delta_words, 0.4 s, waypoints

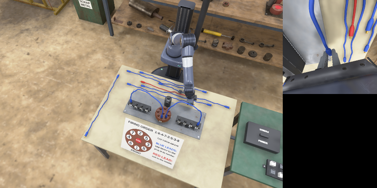R 371 1444 716, 27 96 -6, 23 -1 97, 15. Base. Camera 1529, -3 87 49, 100 3 0

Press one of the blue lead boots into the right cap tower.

R left 69 up 33 near 39 tipaway 4 ccw 8 tipleft 24 close 15 B500500500
